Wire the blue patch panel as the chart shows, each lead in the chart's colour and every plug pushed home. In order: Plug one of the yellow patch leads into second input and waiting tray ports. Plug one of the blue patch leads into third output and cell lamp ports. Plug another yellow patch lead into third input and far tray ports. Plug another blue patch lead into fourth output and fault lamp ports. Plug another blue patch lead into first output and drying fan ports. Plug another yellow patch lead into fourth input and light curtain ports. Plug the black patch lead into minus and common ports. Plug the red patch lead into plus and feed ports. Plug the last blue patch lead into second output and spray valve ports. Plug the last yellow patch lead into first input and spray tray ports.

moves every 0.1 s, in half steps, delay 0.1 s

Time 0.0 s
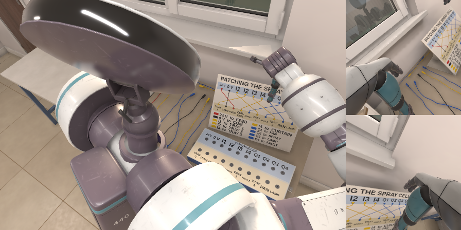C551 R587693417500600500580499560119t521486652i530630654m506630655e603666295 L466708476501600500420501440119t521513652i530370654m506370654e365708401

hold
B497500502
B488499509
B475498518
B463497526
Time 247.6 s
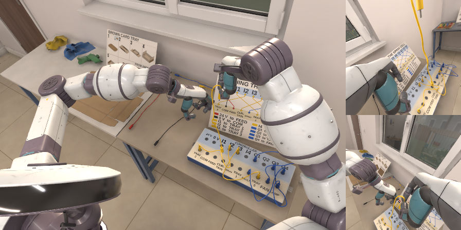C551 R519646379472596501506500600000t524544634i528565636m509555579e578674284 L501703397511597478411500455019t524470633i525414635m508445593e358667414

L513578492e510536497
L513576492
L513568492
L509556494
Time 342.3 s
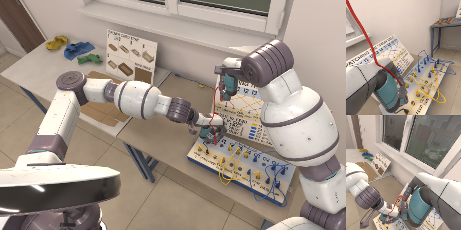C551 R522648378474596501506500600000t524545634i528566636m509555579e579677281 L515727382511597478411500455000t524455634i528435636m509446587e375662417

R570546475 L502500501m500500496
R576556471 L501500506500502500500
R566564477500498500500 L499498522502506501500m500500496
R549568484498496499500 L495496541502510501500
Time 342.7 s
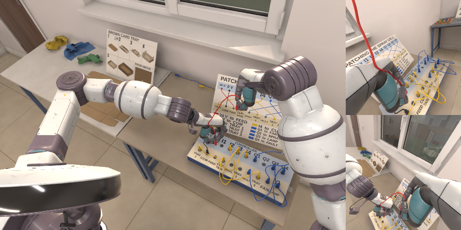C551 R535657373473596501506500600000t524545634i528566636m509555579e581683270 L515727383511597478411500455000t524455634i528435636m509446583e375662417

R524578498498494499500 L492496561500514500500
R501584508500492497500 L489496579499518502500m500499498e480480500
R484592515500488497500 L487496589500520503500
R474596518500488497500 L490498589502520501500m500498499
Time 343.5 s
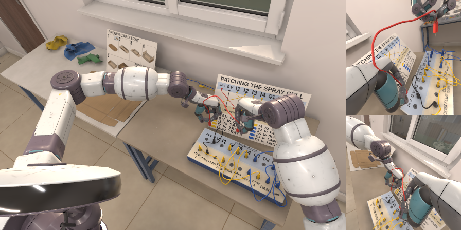C551 R535694376476597497492501600000t524545634i528566636m509555579e577702259 L512728411503597478403498477000t524455634i528435636m509444579e371661417

R471596519501488498500 L494556501e501520498
R471594516500490500500 L489552487e494518498
R478594514500492500500 L486542478501500498500e490516497
R483592510501494498500 L485536477
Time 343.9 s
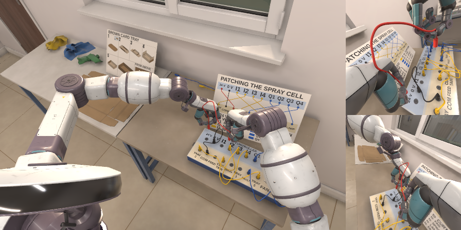C551 R528718380478597494482502598000t524545634i528566636m509555579e571714258 L510741412503598478402498479000t524455634i528435636m509444579e370666416

R489578505501496498500 L487530481
R494566501 L490526483
R500546500 L494516488
R500530500 L496510495
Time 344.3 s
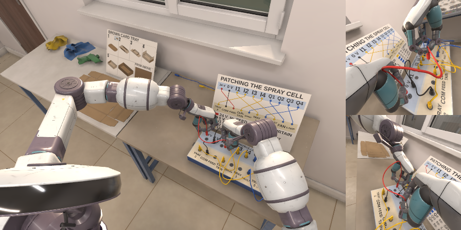C551 R526732381479597493479502598000t524545634i528566636m509555579e568719256 L508746408503598478402498479000t524455634i528435636m509444579e369668416

R500514500 L498506499
hold
R500500500
hold
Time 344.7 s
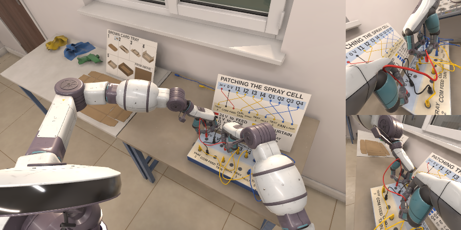C551 R527736381478597494480502598000t524545634i528566636m509555579e567720255 L507748408503598478402498479000t524455634i528435636m509444579e368669416

hold
L500504500
L500508500
L500512500
L500510503
L500512500
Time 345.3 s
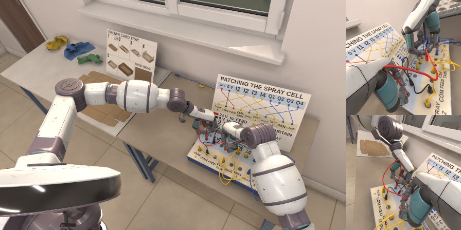C551 R527736381479597494480502598000t524545634i528566636m509555579e567720255 L508750408503598478402498479000t524455634i528435636m509444579e369670415

L500514500
L500514500499500502500
L502514501
L501514498499500502500
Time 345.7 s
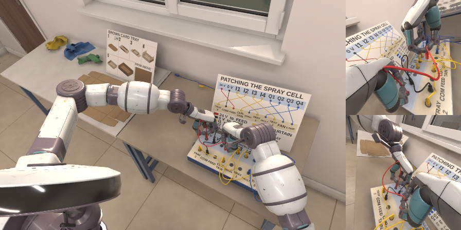C551 R526736381479597494480502598000t524545634i528566636m509555579e567720255 L508752408503597478402498479000t524455634i528435636m509444579e369671415

hold
L500506500
hold
hold
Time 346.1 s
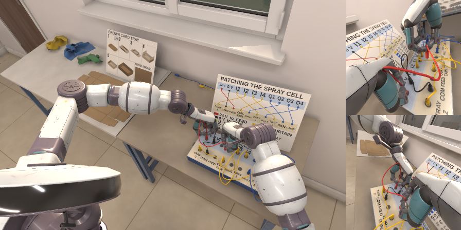C551 R526736381479597494480502598000t524545634i528566636m509555579e567720255 L508753408502597478402497479000t524455634i528435636m509444579e370672415

L500510497510500503500e510488503
L501514496521500505500
L500518493522502506500
L501526496521502505500
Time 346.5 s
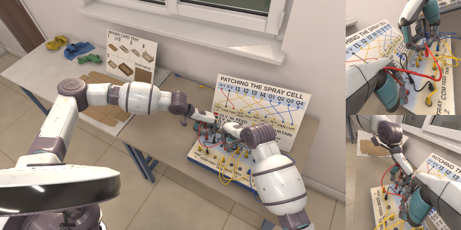C551 R526736381479597494480502598000t524545634i528566636m509555579e567720255 L508754408501599485402498479000t524455633i528435636m509444579e371670416

L498532499512500504500
L497538500
L496534502
L496522502
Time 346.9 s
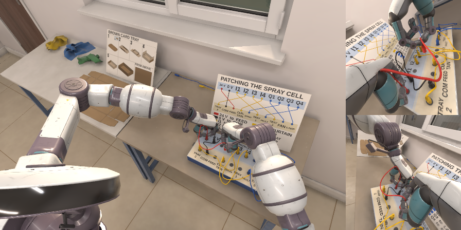C551 R526736381479597494480502598000t524545634i528566636m509555579e567720255 L508756408499600494402498479000t523456633i528434635m509444579e373670416

L497514500
L498506499
L498504499
hold
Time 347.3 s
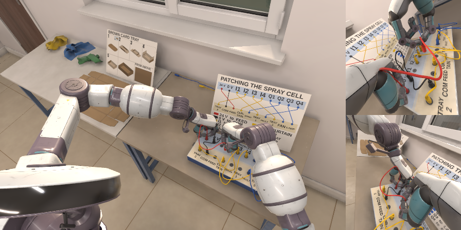C551 R526736381479597494480502598000t524545634i528566636m509555579e567720255 L508756408498600494402497479000t523456633i528434635m509444579e373670416

hold
hold
hold
Lt501496501i500503500m500501501
Lt502508510i498490510m500502506
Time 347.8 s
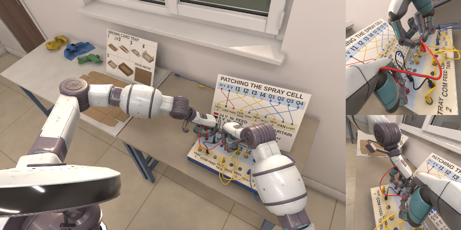C551 R526736381479597494480502598000t524545634i528566636m509555579e567720255 L508756408498600494402497479000t523455633i528434636m509444579e373670416

Lt499526518i495471517m500499509
Lt498529516i495464516m500500511
Lt499524509m499501508
Li498487502
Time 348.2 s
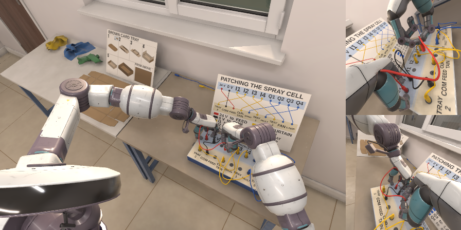C551 R526736381479597494480502598000t524545634i528566636m509555579e567720255 L508757408498600494402497479031t523477650i523408653m509444588e373671416

Lt499506501
Lm500500501
L500498500
hold
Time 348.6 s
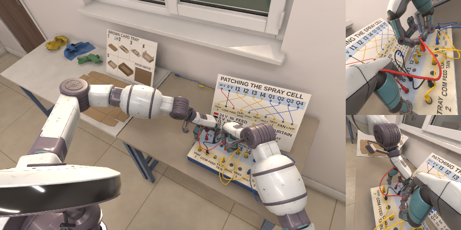C551 R526736381479597494480502598000t524545634i528566636m509555579e567720255 L508757408498600494402497479048t522489653i521395655m508446593e373670416

L500496500
L500494500
L500488503
L499482504e496484502
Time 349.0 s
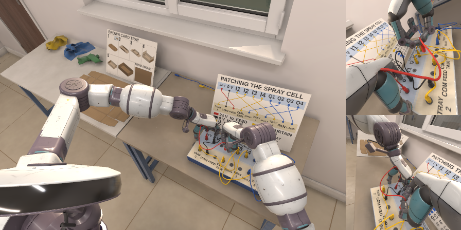C551 R527736381479597494480502598000t524545634i528566636m509555579e567720255 L508755408498600494402497479048t521490653i521395655m508446593e372670416

L496474509e496478502
L494466515
L488458526498500499500
R497500500 L477456535495500496500
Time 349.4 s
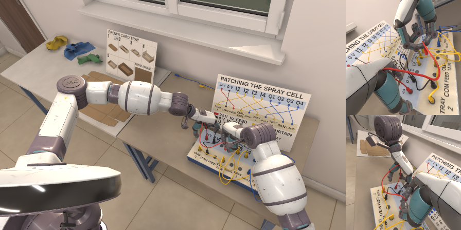C551 R527736381478597494480502598000t524545634i528566636m509555579e567720255 L507749411498600494402497479049t521490653i521395655m508446593e370665416

R489496502 L466458532494500495500
R477490501 L457466521491500496500
R466490500 L454474496491500496500e446488493
R460494501 L454482469492500497500e444488492
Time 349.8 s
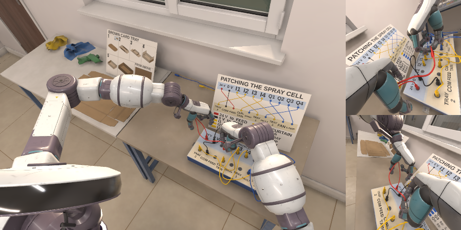C551 R524735382479597494480502598000t524545634i528566636m509555579e567720256 L501742416501599490402499479049t521490653i521395655m508446593e362663415

R460506501 L456488441e450494491
R470520500 L459492423e453498490
R483534500 L463494418500500500500e467498491
R493542500 L470496426e473498493
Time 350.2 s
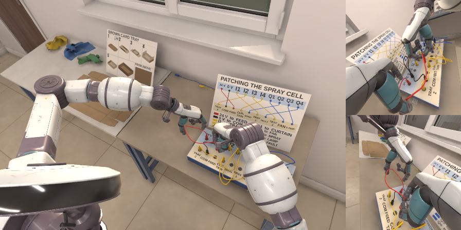C551 R516737382479597494480502598000t524545634i528566636m509555579e565723258 L491738405503599487402500479049t521490653i521395655m508446593e351662413

R498544499 L475498442
R500534500 L484498461
R500524500 L491500479
R500516500 L496500492
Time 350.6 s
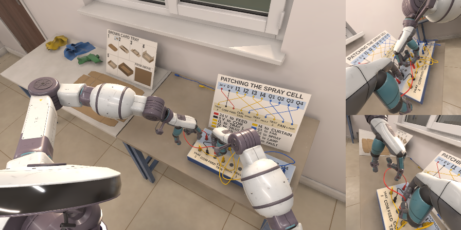C551 R515746382478597494479502598000t524545634i528566636m509555579e563726255 L485737392503599487402501479049t521490653i521395655m508446593e346662412

R502508501
R502502501
R500500500
hold
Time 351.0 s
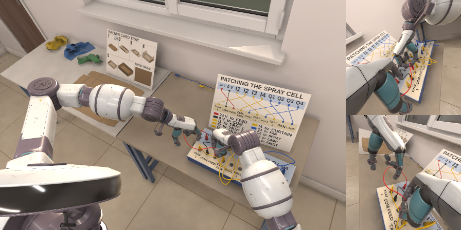C551 R515747382478597494480502598000t524545634i528566636m509555579e563727255 L485738391503599487402500479049t521490653i521395655m508446593e346662412

hold
hold
R500506503
R499514504
R499516504
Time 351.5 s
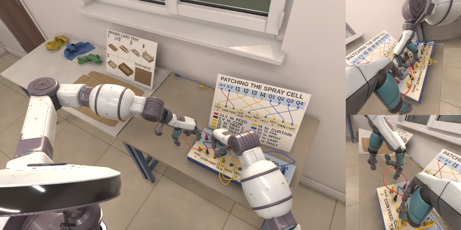C551 R515748382479597494480502598000t524545634i528566636m509555579e563727255 L485738391503599487402500479049t521490653i521395655m508446593e346662412

R499514502
R500510500
hold
R498502496
